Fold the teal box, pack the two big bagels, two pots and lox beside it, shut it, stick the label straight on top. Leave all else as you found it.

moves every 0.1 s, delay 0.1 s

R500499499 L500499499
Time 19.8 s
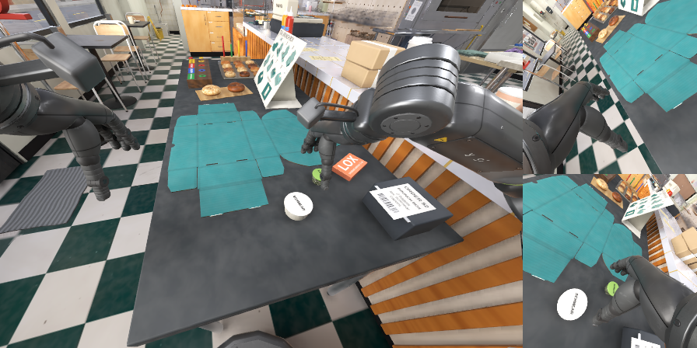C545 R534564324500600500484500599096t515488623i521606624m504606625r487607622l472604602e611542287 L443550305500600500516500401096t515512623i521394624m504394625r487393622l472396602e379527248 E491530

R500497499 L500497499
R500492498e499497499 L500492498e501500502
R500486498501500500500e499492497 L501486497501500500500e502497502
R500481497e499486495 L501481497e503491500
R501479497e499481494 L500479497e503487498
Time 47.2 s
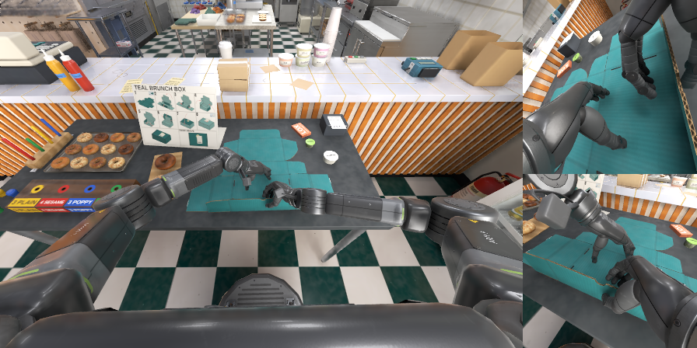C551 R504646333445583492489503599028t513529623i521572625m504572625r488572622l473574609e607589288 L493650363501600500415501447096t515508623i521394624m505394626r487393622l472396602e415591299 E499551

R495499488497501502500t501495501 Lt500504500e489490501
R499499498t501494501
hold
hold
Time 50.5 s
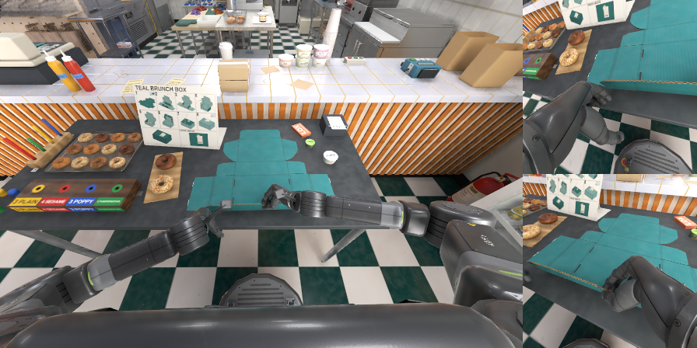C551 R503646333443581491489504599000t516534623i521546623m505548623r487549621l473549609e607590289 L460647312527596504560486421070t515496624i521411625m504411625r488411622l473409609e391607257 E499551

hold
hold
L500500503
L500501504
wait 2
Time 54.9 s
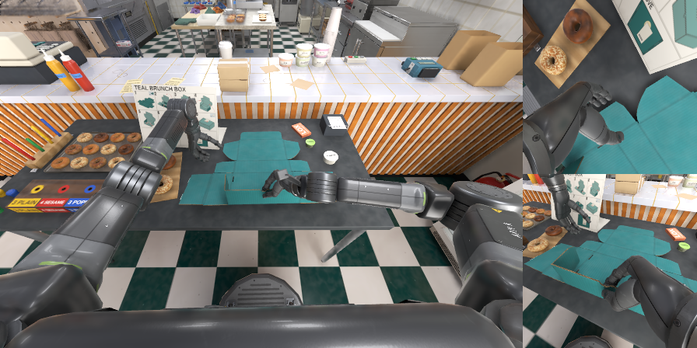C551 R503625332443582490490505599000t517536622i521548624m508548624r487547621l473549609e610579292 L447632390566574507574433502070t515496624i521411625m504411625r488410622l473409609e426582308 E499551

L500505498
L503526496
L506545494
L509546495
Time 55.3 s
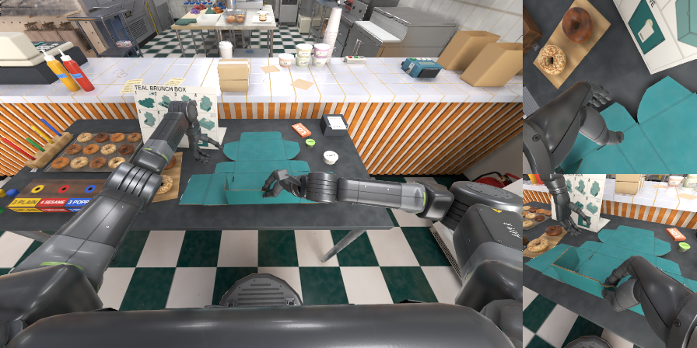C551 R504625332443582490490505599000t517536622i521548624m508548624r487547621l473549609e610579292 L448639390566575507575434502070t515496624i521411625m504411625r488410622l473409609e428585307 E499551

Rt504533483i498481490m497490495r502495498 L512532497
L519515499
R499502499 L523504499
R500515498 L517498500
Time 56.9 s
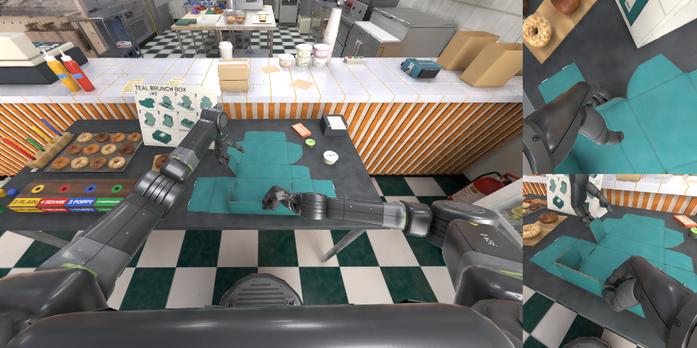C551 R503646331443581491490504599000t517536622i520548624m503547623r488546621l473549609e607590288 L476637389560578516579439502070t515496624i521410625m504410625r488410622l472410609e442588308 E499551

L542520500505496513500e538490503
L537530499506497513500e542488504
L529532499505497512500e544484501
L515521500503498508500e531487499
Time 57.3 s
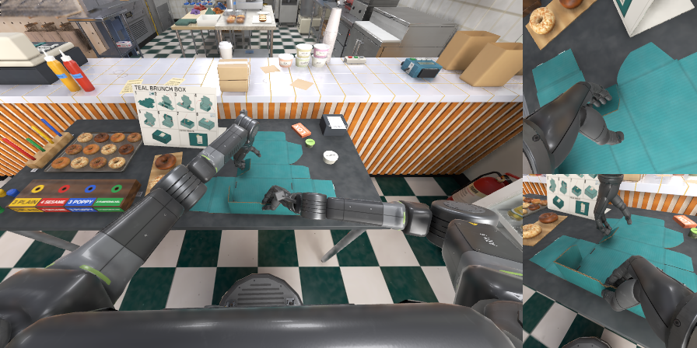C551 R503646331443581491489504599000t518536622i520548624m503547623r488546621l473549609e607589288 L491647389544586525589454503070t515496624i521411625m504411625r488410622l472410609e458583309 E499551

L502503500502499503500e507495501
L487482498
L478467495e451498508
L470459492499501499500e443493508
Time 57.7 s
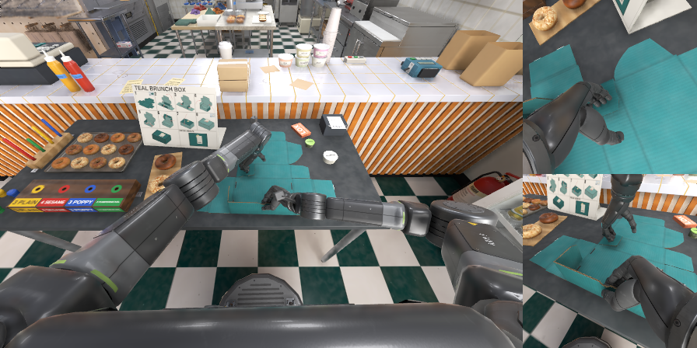C551 R503646331443581490489504599000t518536622i520548624m503547623r488546621l473549609e606590288 L491646389540588528591458503070t515496624i521411625m504411625r488411622l472410609e451582310 E499551

L460458486496502497500e439492504
L449458482493503495500
L440464477492504493500
L437472473492505493500
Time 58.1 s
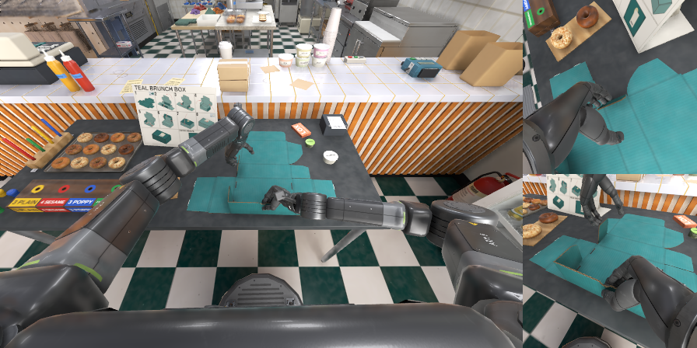C551 R503646331443581490489504599000t518536622i520548624m503547623r488546621l473549609e607589288 L475630383544587522589455503070t515496624i521411625m504411625r488410622l472410609e427580309 E499551

L435485466492505493500e434502475
R500505498 L437495462493504494500e437503469
R500492499 L437501459494504495500e439503463
R500477500 L437503458494504496500
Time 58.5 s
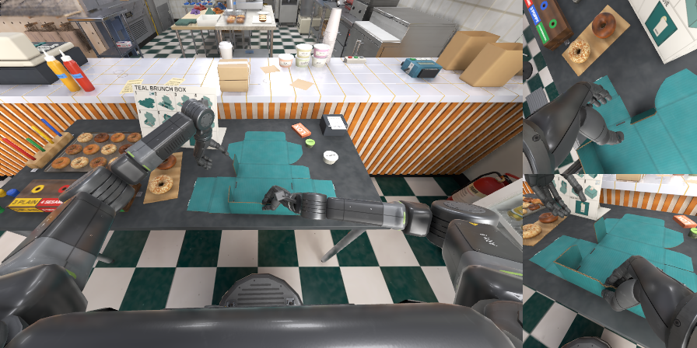C551 R503646331443582490490505599000t517536622i520548624m503547623r488546621l473549609e608589289 L450625369552585511585447503070t515496624i521411625m504411625r488410622l472410609e401581297 E499551

R500463502 L438503457494504496500
R500459502 L444503460495503496500
R501459501e504478509 L465501474497502498500
R500463502e503479509
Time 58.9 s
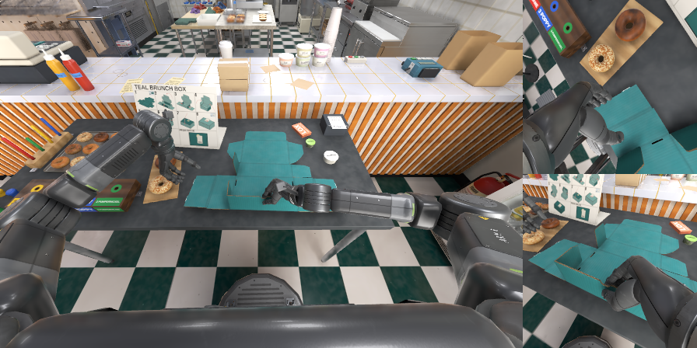C551 R504633332443582490490505599000t517537622i520549624m503548624r488546621l473549609e610582291 L427626353557582503582443503070t515496624i521411625m504411625r488410622l472410609e385580281 E499551

R501477502e502486506
hold
L501499500
Rt504533483i499480490m502492495
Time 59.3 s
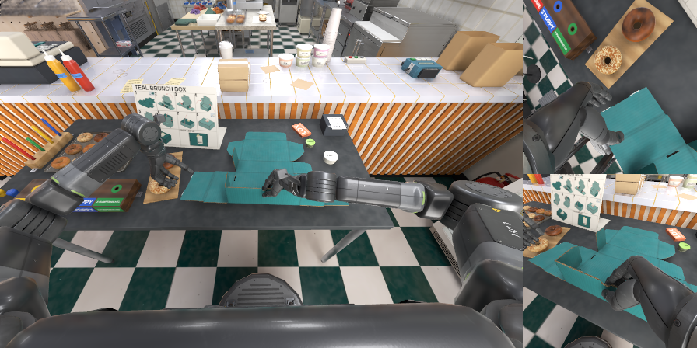C551 R503625332443582490490505599000t517537622i520549624m503547624r488546621l473549609e610579293 L426626352557582502582443503070t515496624i521411625m504411625r488410622l472410609e385580281 E499551

hold
hold
R501499499
L501499497
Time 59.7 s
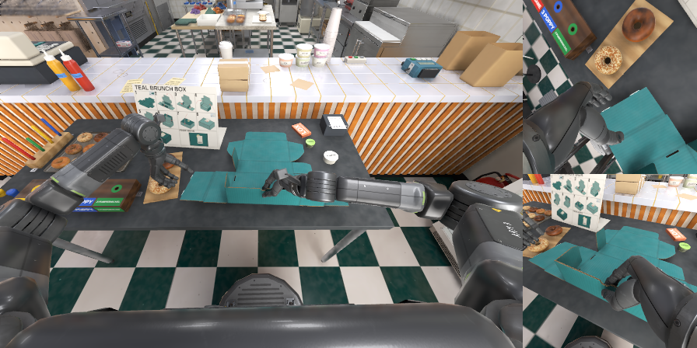C551 R503625332443582490490505599000t518537623i520549625m508548624r488546621l473549609e610579293 L426626352557582502582443503070t515496624i521411625m504411625r488410622l472410609e385580281 E499551

hold
Rm497491494
hold
hold
L503522505500504500500
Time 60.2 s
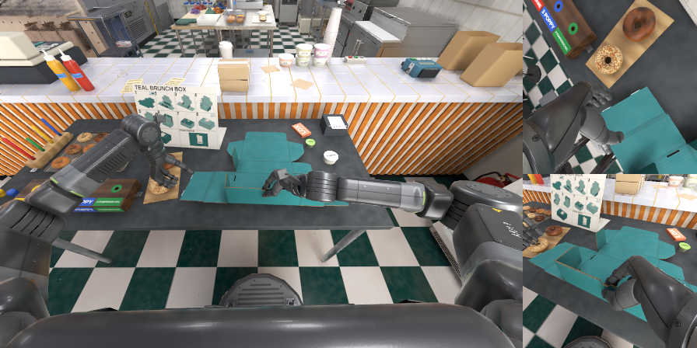C551 R504625332443582490490505599000t518536623i520548624m508547623r488545621l473549609e610579293 L426626351557582502582443503070t515496624i521411625m504411625r488410622l472410609e385580281 E499551

L506544511500506500500
L511548509500505500500
L514532503
Rt504533482m498490494 L521515499
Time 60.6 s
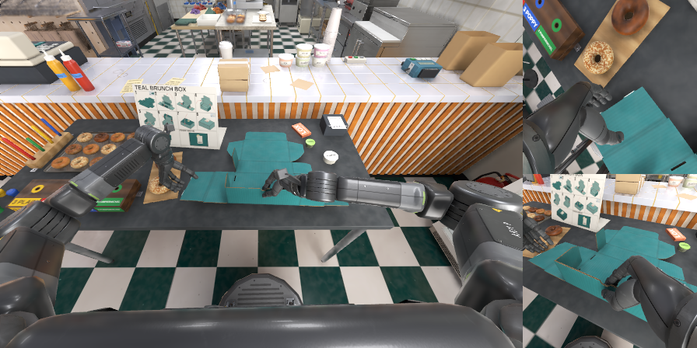C551 R504625332443582490490505599000t518536623i520548624m508547623r488545621l473549609e610579293 L429641355557582498582443498070t515496624i521411625m504411625r488410622l472410609e390586283 E499551

R500501498 L525504498
R501514496 L520498498
R500529495m501495497 L511498499
R499537494 L506497499
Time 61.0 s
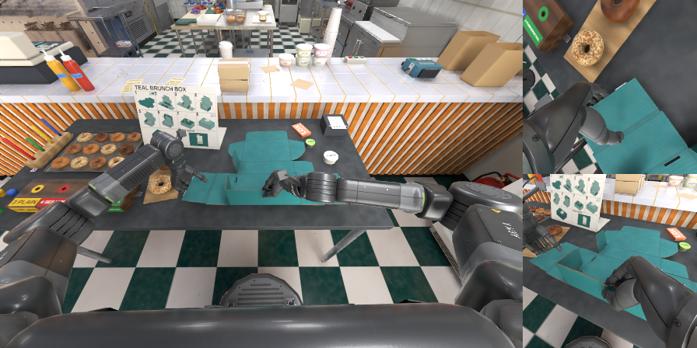C551 R504629332444582490490505599000t517536623i520549624m503547623r488545621l473549609e610582291 L436643354557582498582443498070t515496624i521411625m504411625r488410622l473409608e393588285 E499551

R499538494 L505497499
R499539494e494519492 L505497499e500497503
R499537494 L506495499501500500500l499500500
R500524496 L512482497505501501500
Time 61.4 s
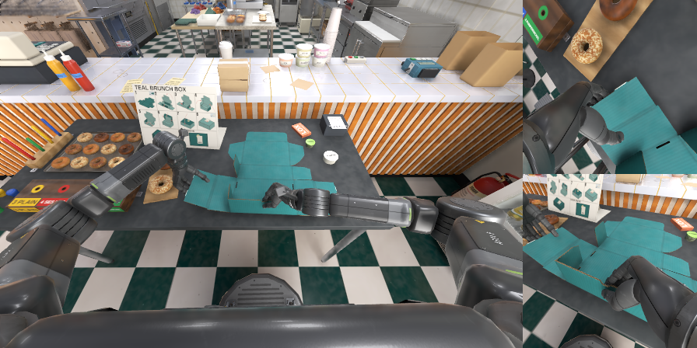C551 R503645330443582490490505599000t517536623i520549624m503548624r488546621l473549609e608589288 L438643354557582498582443497070t515496624i521411625m504411625r488410622l473409608e393587285 E499551

L518468495509502502500
R501511497t502534482i499482490m502493496 L524462493512504504500
L527464493513506504500
L531468492515509505500
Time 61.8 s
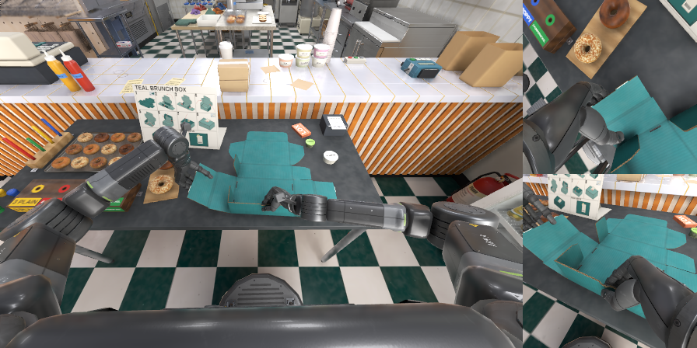C551 R503646330442581491489504599000t518536623i520548624m505547623r488546621l473549609e608590288 L445631353554584507584448487070t515496624i521410625m504411625r488410622l473409608e391585286 E499551

L533472492516512506500
L537477492515515505500
L538482492513516504500i500502500e509498510
L540487493511517503500
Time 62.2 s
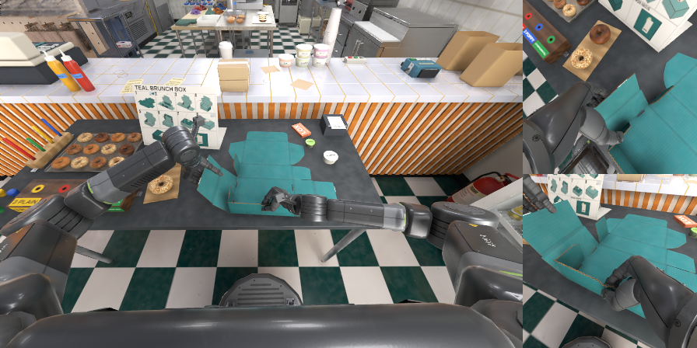C551 R503646330442581491489504599000t518536623i520548624m506548623r488546621l473549609e608590288 L458621350550585516583459462071t515496624i521409625m504411625r488410622l472410609e394585289 E499551

L540491493510517503500i500503500
L542496494509517503500i499503501
R501510498 L541501494508516503500
L542508495507513502500e522507512
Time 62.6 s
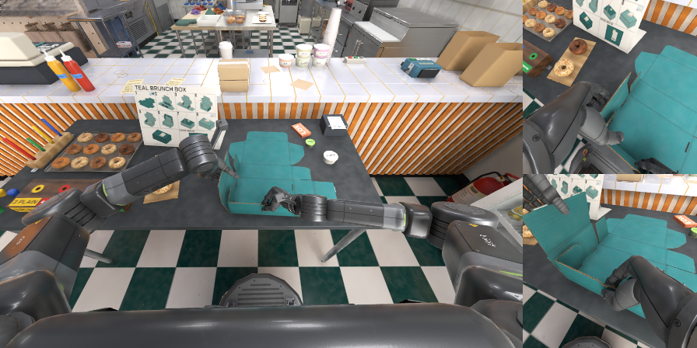C551 R503646330443581491489504599000t518536623i520548624m506548623r488546621l473549609e608590288 L475618347549586516573470439070t515496624i521411625m504411625r488410622l472410609e400587294 E499551

L536509496506510501500
L505496497i501502500
L471477497501502500500
L456460499
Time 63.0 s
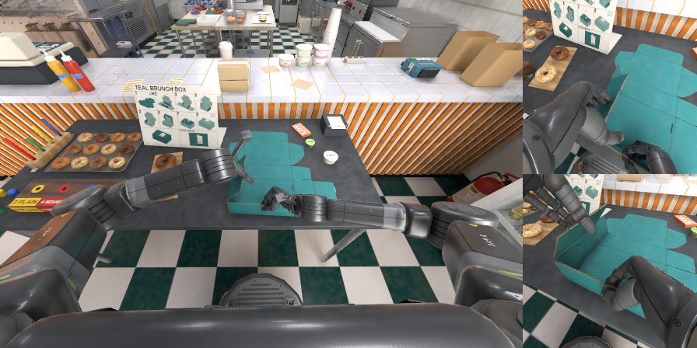C551 R503646330442581491489504599000t519536623i520548624m506548623r488546621l473549609e607590288 L482618346549586516566476429070t515496624i521410626m504411625r488410622l472410609e400586294 E499551

L462454499e470472491
L478467500
Li500499500
L500499501
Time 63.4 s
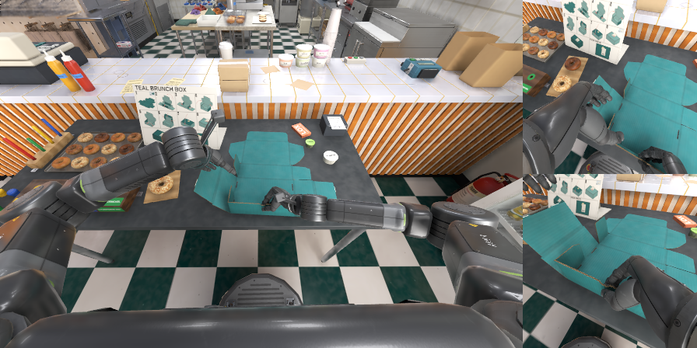C551 R503646330443581491489504599000t519537622i520549624m506548623r488546621l473549609e608590288 L470604345549585516566476429069t515496624i521412626m504411625r488410622l472410609e393579292 E499551

hold
hold
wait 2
L499500502
hold
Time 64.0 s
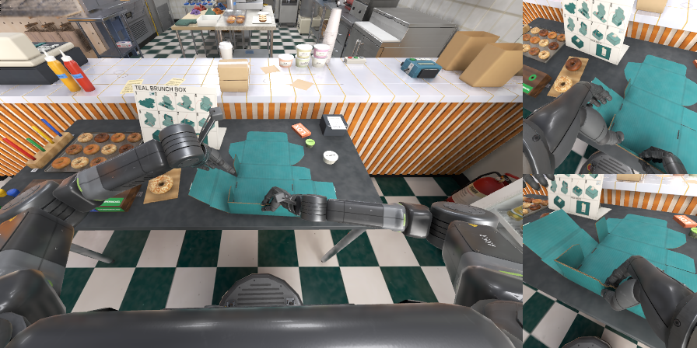C551 R503646330442581491489504599000t519537622i520549624m506548623r488546621l473549609e607590288 L470604345549585516566476429070t515496624i521411626m504411625r488410622l472410609e392579292 E499551

hold
hold
R501507498t501526489i499486493m499494497r500497499 L501496500503517499500t500497500i500501500m500503500r500503500l500502500
R501505498t500509497i500495498m500498499r500499500 L502493500507533498500t500491500i500507500m500508500r500508500l500508500
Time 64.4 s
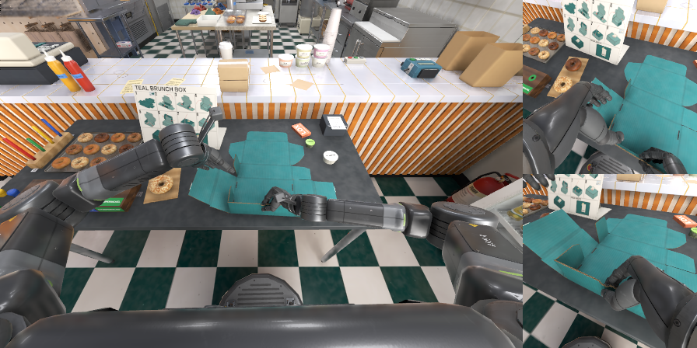C551 R503646330442581491489504599000t519536623i521549624m505548623r488546621l473549609e607590288 L470603345551585514560476424069t515495624i521412626m504411625r488411622l473411609e391578290 E499551

R500502498t500499500i499500500m501500500r500501500l500501500 L501490499509542498500t500488500i500511500m500512500r500512500l500510500
R500499498t500499500i499501500m501501500l500502500 L503489499509541498500t500490500i500510500m500506500r500505500
Rt500499500i500502500m500502500r500502500l500503500 L504487501509537495500t500496500i500504500m500505500r500505500l500502499
R502494499t500500499i500503500m500503500r500503500l500503500 L504484504508528491500t500502500m500501500l500501500e487491487
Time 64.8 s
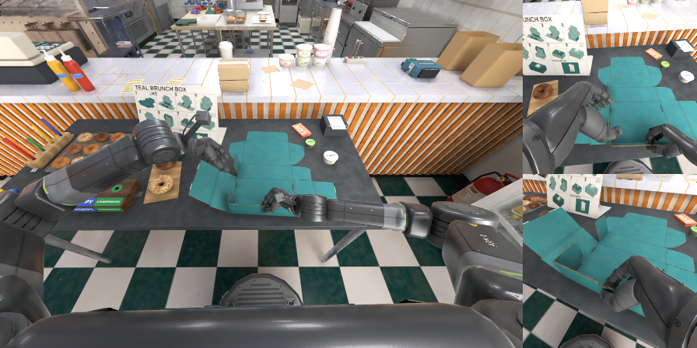C551 R503646329443582490490505599001t519533623i520550624m506549623r488547621l473551609e608590288 L472600345555583496516484403048t515484624i521422626m504421625r488420622l473421609e384575283 E499551

R510474493500502499500t499496499i500508500m500509500r500505499l499507500 L503481508504511484500t501494499i500505499m500503500
R521453487499506498500t498489500i500516501m500514501r500515500l500518500e521475496 L505481509499496480500t500499500i500502500
R534450486498512496500t496481501i500519501m499518502r500524500l500520500 L513498497498492485500t500493499i500505499
R539461487496517493500t497482502i500521501m499519502r500526501l500521500 L523519483500496494500t500501500i500499500
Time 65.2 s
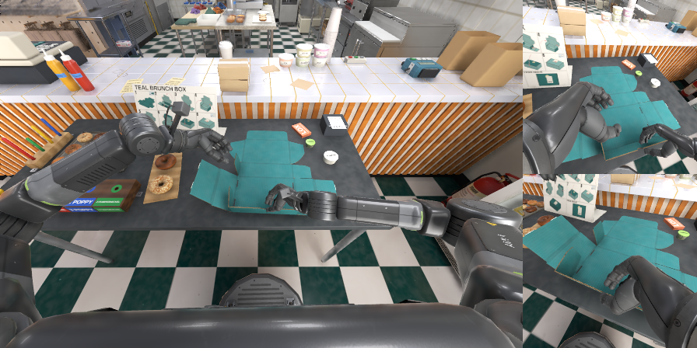C551 R511632326445583494498507600026t517523623i520565625m506563624r488562621l473567610e615582286 L475594347572569493503487401042t515481624i521425625m504424625r488423622l473421609e380575278 E499551

R525481477494517489500t498483501i500520500m499520501l499518500 L531539471502502502500
R504498463492514486500t500486500i501518500m499518500r500517500l500518499 L535549466503506507500
R483512451491510484500t500492500m499514500r500512500e457527529 L535553464504508509500
R477519448491508484500t500497500e445534529 L534554464504508509500i500499500
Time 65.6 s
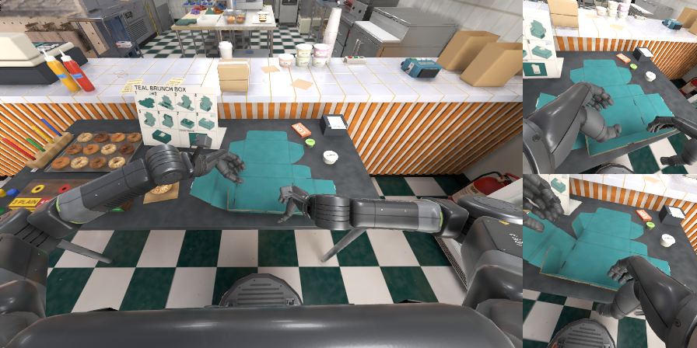C551 R515630314459591495520514597068t515504624i521588626m504586625r488586622l472590609e609585290 L488612335567574491497490400043t515482624i521424625m504424625r488423622l473421609e385586278 E499551

R494522458494510487500e462529513 L532553466504508509500
R519523473496514491500t500501500 L530551470504507508500
R545523490498517495500 L523546481503505506500
R559524500500519497500e541492466 L516542492e514519495
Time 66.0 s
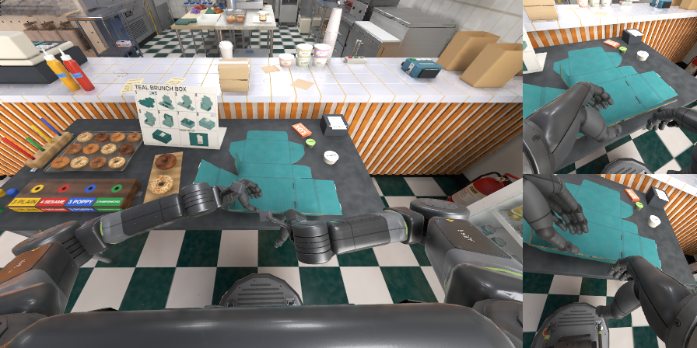C551 R521639302470595496539517591070t515504624i521589626m504589625r488589622l472591608e604593289 L499633323558581489489495401043t515482624i521424625m504424625r488423622l473421609e395599276 E499551

R566524505501520498500e546483462 L508537503
R561521506501519498500e540481465 L503532507
R539513504501512498500 L499520506
R515505501501505499500
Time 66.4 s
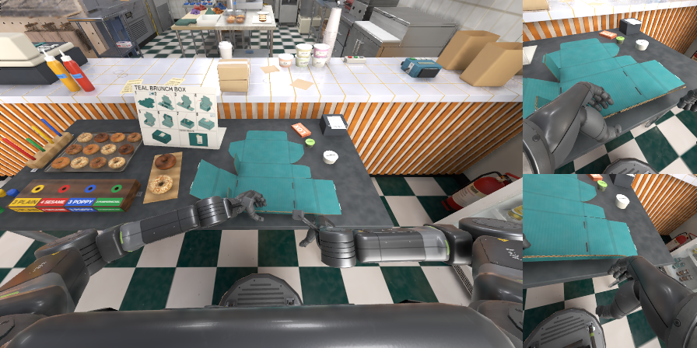C551 R542647304472596503559515579070t515504624i521589626m504589625r488589622l472591608e616588278 L501645324557582489488495401043t515482624i521424625m504424625r488423622l473421609e397602275 E499551

L499500501
hold
R499499500
hold
